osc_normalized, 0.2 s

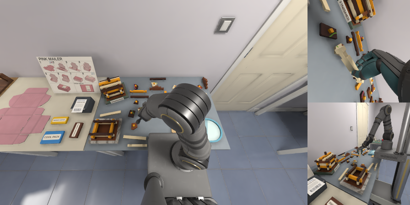R 352 192 98, 14 -32 -94, 92 38 0, 10, tips 13 28 105, 18 50 106, 4 51 106. Base. Head 0 58. Camera 8 159 745, 53 0 -85, 0 -100 0

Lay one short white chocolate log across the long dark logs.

[-0.089, 0.194, 0.039, -0.004, 0.011, 0.228, 1.00, 0.000, 0.000, 0.000, 0.000, 0.000, 0.000, 0.000, 0.000, 0.000, 0.000, 0.000, 0.000, 0.000, 0.000]
